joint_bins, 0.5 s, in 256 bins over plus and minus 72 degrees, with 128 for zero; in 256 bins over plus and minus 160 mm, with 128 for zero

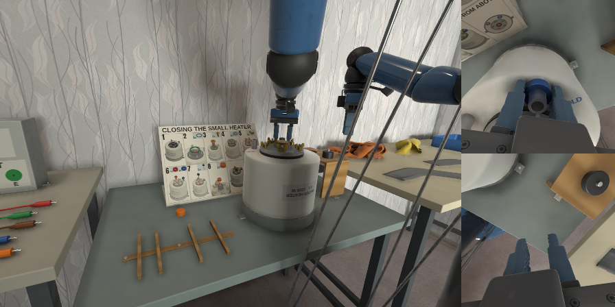R joints 5 -12 124 0 -112 -49, 345 -237 282, 0 0 -100, 70 -71 0, 27. L joints -36 20 75 0 -95 -1, 472 -65 225, 1 -1 -100, -59 -81 0, 34. Torso joints 840. Base. Camera -169 406 394, 89 -37 -27, -38 -93 2

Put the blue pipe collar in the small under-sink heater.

123 135 122 126 129 149 135 128 128 129 128 127 128 128 128 128 128 128
